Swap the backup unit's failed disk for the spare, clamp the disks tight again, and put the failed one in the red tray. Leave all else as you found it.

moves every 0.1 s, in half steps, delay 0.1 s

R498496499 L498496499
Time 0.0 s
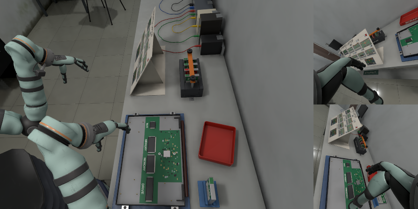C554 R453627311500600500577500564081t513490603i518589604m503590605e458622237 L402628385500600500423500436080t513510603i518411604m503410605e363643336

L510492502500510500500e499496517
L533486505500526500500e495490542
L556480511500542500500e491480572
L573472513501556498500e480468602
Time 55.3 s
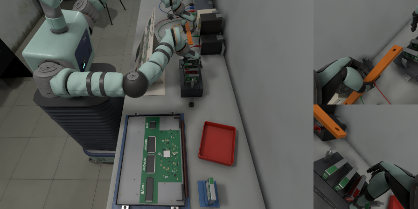C554 R527660420495600500600505498061t512489603i513589604m505536563e468614355 L527646475500600499400500501017t513477604i519446605m505447606e450581524

R497522497t500502501
R497518497
R497510497
hold
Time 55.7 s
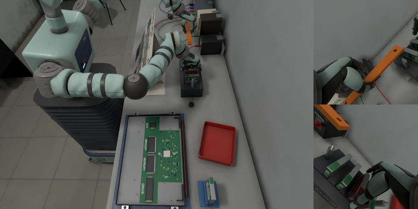C554 R527665420495600500600505498058t513491604i513587605m505536563e468617355 L527646475500600499400500501017t512477604i519446605m505447606e450581524

hold
Rt500505501i500498501
Rt500507501i499496501
Ri500495501
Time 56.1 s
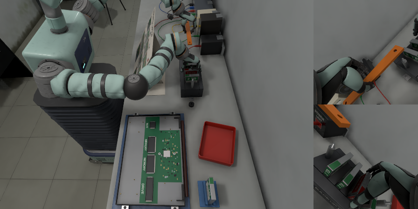C554 R526665420495600500600505498055t513494605i513586605m505536563e468617355 L527646475500600499400500501017t512477604i519446605m505447606e450581524

Rt500504500i500499500
R496498498i500498500m500500499
Rt500508501i500494501m500500498
Rt500513502i500488502m501500497
Ri500488502
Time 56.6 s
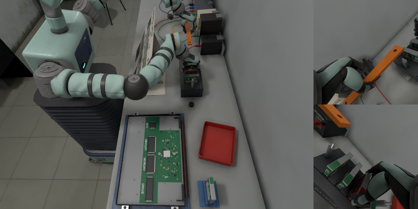C554 R527665420496600500600504498049t513498605i513582606m505536562e468617355 L527646475500600500400500501017t512477604i519446605m505447606e450581524

R496494500t500513502m500500497
R494476500m500500497
R494454498
R496434498i500491501m500500497e500462500
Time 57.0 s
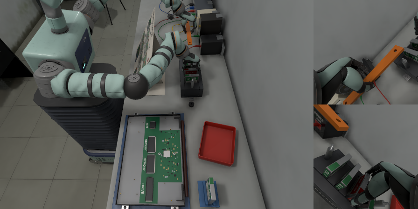C554 R527663420495600500600505498047t512498605i513579607m505536558e468616355 L527647475500600499400500501017t512477604i519446605m505447606e450581524

R497424497t500509501i500494501
R500416485502500501500t500503500i500499500m500500497 Lt501488497
R505414474504502500500t500487498i500516497m500500499
R504446480t500491498i500511497m500500507
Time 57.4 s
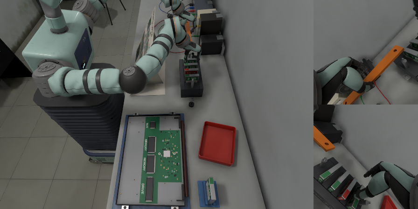C554 R527646418496600501600504498031t513510607i513570608m505537555e468607353 L527646476500600499400500501017t512477604i519446605m505447606e449581524

R499480491 L497496497
Rt500499499i500500499
Rt500502500i500497500
Rt500503500i500495500
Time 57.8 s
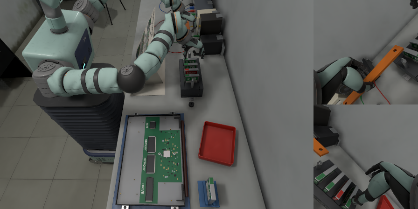C554 R527641416496600502600504497044t513501605i513579605m505536562e467604352 L527646475500600500400500501017t512477604i519446605m505447606e450581524

Rt500503500
Rt500503500i500496500
Ri500496500
Rt500502500i500496500
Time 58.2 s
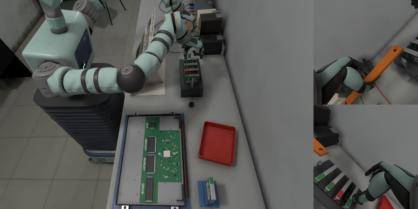C554 R527641416496600502600504497038t513504605i513574606m505536562e467604352 L527646475500600499400500501017t512477604i519446605m505447606e450581524

Rt500502500i500496500
Rt500502500i500496500
Rt500502500i500495500
Rt500503500i500495500
Ri500495500
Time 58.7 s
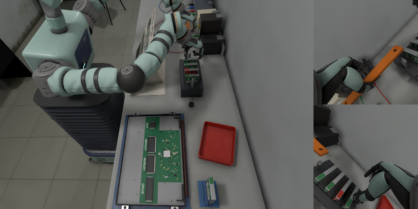C554 R527641416496600502600504497033t513507605i513568606m505536562e467604352 L527646475500600499400500501017t512477604i519446605m505447606e450581524

Rt500503500i499495500
Rt500504500i500495500
Ri500494500
Rt500504500i500494500
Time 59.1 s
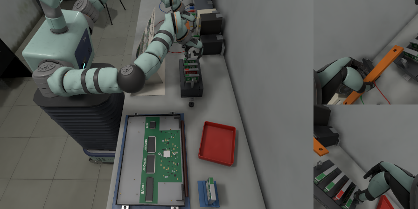C554 R527641416496600502600504497026t513510605i513562606m505536562e467604352 L527646475500600499400500501017t512477604i519446605m505447606e450581524

Rt500505500i500494500
Rt500505500i500494500
Rt500505500i500494500
Rt500506500i500494500
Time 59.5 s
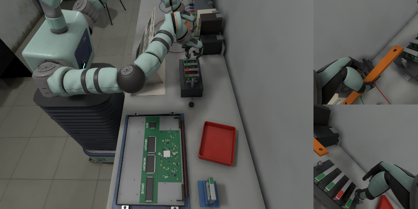C554 R527641416496600502600504497018t513515605i513555606m505536562e467604352 L527646475500600499400500501017t512477604i519446605m505447606e450581524

Rt500506500i501494500
Rt500506500i501494500
Rt500506500i501494500
Rt500506499i501494499
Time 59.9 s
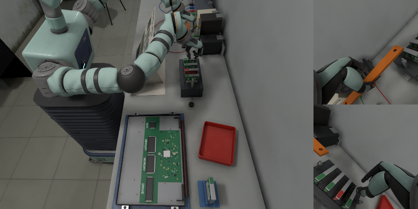C554 R527641416496600502600504497008t513522605i514548606m505536562e467604352 L527646475500600499400500501017t512477604i519446605m505447606e450581524

Rt500506500
R496498498t500503500i500501500 Lt502487496i500504499
R497512501t499496500i498513500
R496532505t499489500i498518500
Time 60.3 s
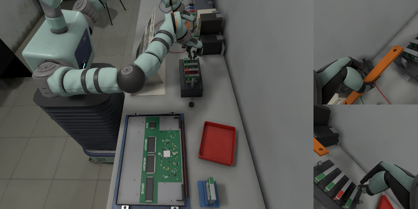C554 R527641417496600502600504497000t513528605i514543605m505536562e467604352 L527646475500600499400500501017t513477604i520446605m505447606e450581524

R494548508498498499500t500484500i499521500
R495554513t500482500i499520500
R495546511t500484500i500517500
R495532507
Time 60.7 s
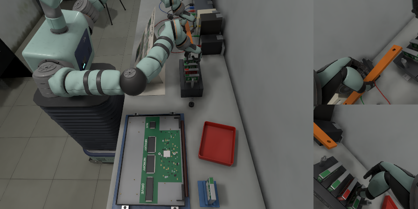C554 R527652419496600501600504498025t513514605i513565606m505537562e468609353 L527646475500600500400500501017t514476604i520446605m505447606e450581524

R495520502500500500500 Lt500488497i499505499
R496512500
Rt500493500i500506500
Rt501489499i500511499
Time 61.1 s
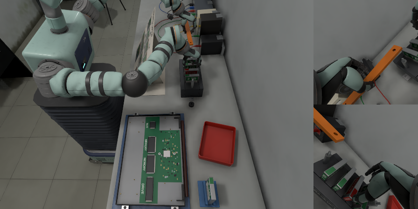C554 R527658420496600500600504498040t512503605i513576605m505537562e468613354 L527646475500600499400500501017t514476604i520446605m505447606e450581524

Rt501488498i500512498
hold
hold
hold
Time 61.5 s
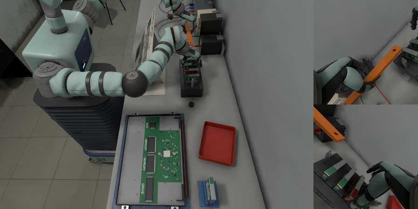C554 R527658420496600500600504498058t513492604i513588604m505537562e468613354 L527646475500600499400500501017t514477604i520446605m505447606e450581524

Rt500499500
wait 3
Lt499488497
hold
hold
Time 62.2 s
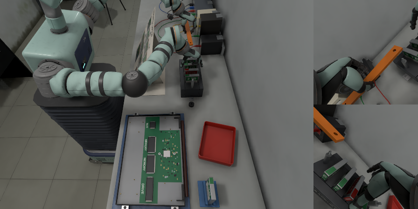C554 R527658420496600500600504498061t513490603i513589604m505537562e468613354 L527646475500600499400500501017t513477604i520446605m505447606e450581524

hold
hold
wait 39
R498508499t500503501i500497501
R498518499t500502501i500498501
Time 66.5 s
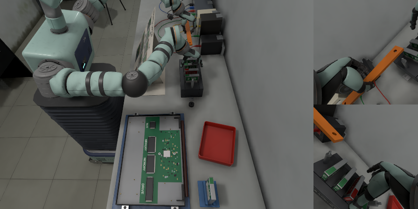C554 R527658420496600500600504498061t513490603i513589604m505537562e468613354 L527646475500600499400500501017t513477604i519446605m505447606e450581524

R497522497
R496522498
R496520498
R496516498
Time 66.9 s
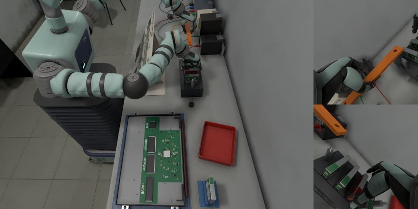C554 R527663420496600500600504498058t513491604i513587604m505537562e468616354 L527646475500600499400500501017t513477604i519446605m505447606e450581524

R498508499
R499500497
hold
Rt500502501i500497501
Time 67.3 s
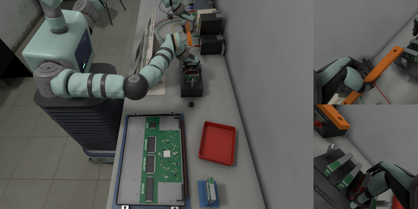C554 R527666420496600500600504498058t513492604i513587605m505537562e468617355 L527646475500600499400500501017t513477604i519446605m505447606e450581524

Rt500504501i500495501
Rt500505501
Rt500505500i500496500
Ri500496500
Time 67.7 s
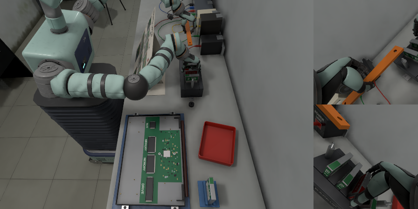C554 R527666420496600500600504498051t513496605i513582606m505537562e468617355 L527646475500600499400500501017t513477604i519446605m505447606e450581524

Rt500498500i500496500
Ri500496500
Rt500504500
Rt500512501i500493501m500500498
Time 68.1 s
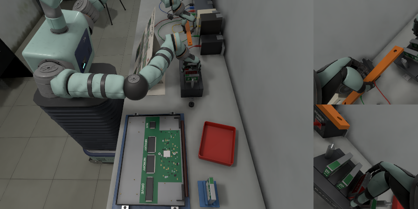C554 R527666420496600500600504498050t513494605i513578605m505537562e468617355 L527646475500600499400500501017t513477604i519446605m505447606e450581524

Rt500517501i500488501m500500497
R496494498i501486501
R496476498i501485501m500500497
R498454499m500500497
